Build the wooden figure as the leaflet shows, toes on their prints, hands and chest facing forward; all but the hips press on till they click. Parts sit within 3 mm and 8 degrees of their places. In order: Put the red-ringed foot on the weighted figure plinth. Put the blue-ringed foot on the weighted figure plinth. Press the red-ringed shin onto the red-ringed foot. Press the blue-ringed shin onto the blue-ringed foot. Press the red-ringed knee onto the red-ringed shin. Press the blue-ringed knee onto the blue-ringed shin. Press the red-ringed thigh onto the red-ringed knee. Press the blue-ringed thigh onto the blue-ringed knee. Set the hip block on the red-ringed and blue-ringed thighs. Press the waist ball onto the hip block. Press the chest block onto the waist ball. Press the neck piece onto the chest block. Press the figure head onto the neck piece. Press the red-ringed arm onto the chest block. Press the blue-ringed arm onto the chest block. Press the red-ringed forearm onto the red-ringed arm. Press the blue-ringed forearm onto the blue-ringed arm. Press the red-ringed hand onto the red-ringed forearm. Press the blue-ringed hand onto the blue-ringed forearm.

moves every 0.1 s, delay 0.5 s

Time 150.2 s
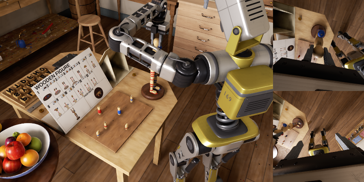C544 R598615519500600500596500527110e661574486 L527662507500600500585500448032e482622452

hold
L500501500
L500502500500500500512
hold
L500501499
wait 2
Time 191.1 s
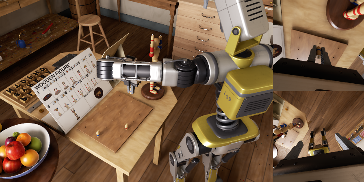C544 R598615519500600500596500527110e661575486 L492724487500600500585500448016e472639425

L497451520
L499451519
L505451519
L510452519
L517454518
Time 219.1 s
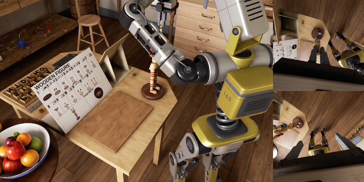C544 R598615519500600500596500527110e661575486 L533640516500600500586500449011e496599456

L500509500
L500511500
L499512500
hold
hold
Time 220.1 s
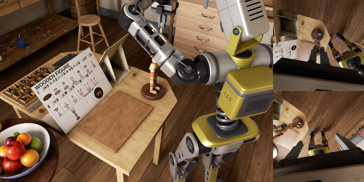C544 R599615519500600500596500527110e661575486 L533642516500600501586501449012e495600456

hold
hold
hold
L500501500
L500502500500500500511
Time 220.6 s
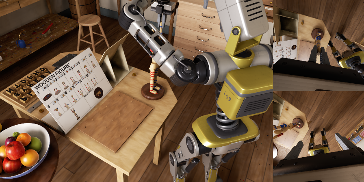C544 R598615519500600500596500527110e661575486 L533641516500600500586500449012e495600456

L500502500
hold
hold
hold
hold
hold
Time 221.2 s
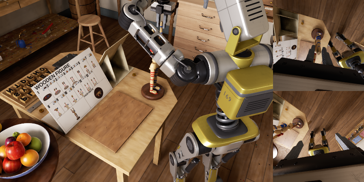C544 R598615519500600500596500527110e661575486 L533641516500600500586500449023e495600456

L501489500
L500477500
L499472500
L496473498
L485480492e498492490
L472489485500500500537
L462495479e480501473
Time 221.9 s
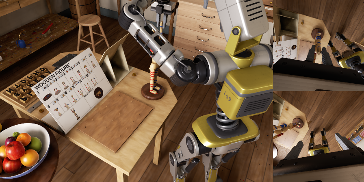C544 R598615519500600500596500527110e661575486 L533637516500600500586500449023e496598456

L456498475e479501468
L455500474e479505467
L455500475e482505468
L455500475e484507470
L457500476e486510474
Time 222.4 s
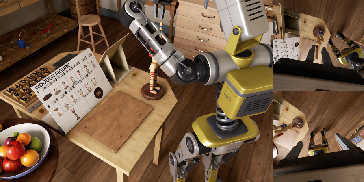C544 R598615519500600500596500527110e661575486 L524628512500600500586500449043e492596448

L465501481
L476501487
L488500494
hold
L500499500
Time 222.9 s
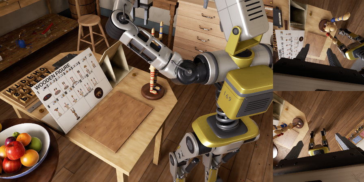C544 R598615519500600500596500527110e661575486 L499627497500600500586500449060e483600431

L500500500
hold
hold
hold
hold
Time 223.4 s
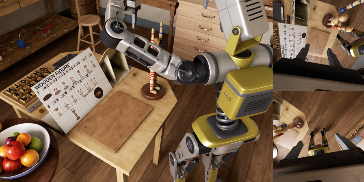C544 R598615519500600500596500527110e661575486 L490628492500600500586500449060e481602427

hold
hold
hold
hold
hold
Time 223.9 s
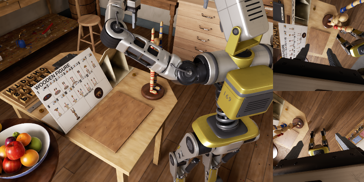C544 R598615519500600500596500527110e661575486 L490628492500600500586500449060e481602427

hold
hold
hold
hold
hold
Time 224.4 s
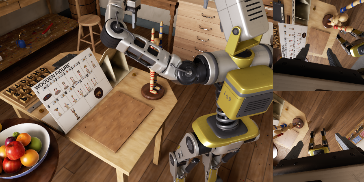C544 R598615519500600500596500527110e661575486 L490628492500600500586500449060e481602427

done
